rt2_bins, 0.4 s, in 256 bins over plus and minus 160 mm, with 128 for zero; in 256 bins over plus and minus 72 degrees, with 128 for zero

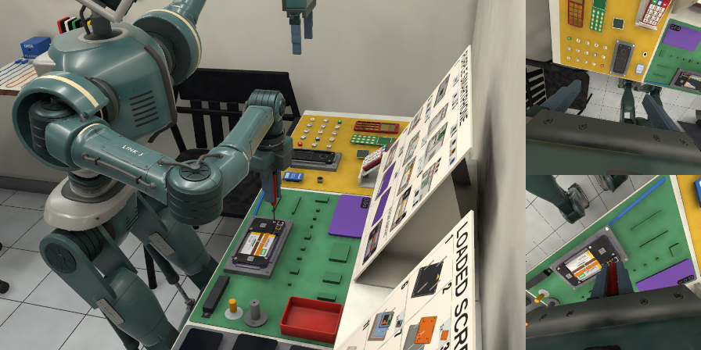R 375 -12 94, 0 0 -100, 33 94 0, 14. L 365 337 320, 0 0 -100, 0 -100 0, 110. Base. Camera 698 -992 759, -28 81 -51, 95 29 -7

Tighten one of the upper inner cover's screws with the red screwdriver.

0 128 128 128 128 128 87 255 128 128 128 128 128 128 0 128 128 128
